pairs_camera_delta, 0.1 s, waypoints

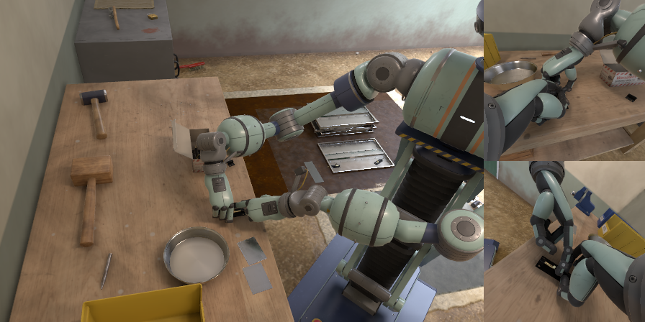R -52 159 1058, -6 75 66, 27 65 -71, 1, tips 18 35 105, 20 56 107, 6 45 63, -10 43 56. L 31 136 1066, -21 21 96, 96 -14 24, 0, tips 33 -78 94, 29 -110 121, 5 -40 64, -10 -38 59. Camera 834, 6 -73 -68

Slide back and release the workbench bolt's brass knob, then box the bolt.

R: position x=-1 y=+8 z=+8 rotation rx=+0.2 ry=+0.9 rz=+0.6 grip=-1 thumb thumb_x=+1 thumb_y=+9 thumb_z=-4 index index_x=+1 index_y=-8 index_z=-3 middle middle_x=+0 middle_y=-1 middle_z=+0 ring ring_x=+0 ring_y=+0 ring_z=+0 | L: position x=-3 y=+3 z=+8 rotation rx=+0.5 ry=-0.2 rz=-0.1 thumb thumb_x=-1 thumb_y=-1 thumb_z=+1 index index_x=+0 index_y=+1 index_z=+0 middle middle_x=+0 middle_y=+0 middle_z=+0 ring ring_x=+0 ring_y=+1 ring_z=+0
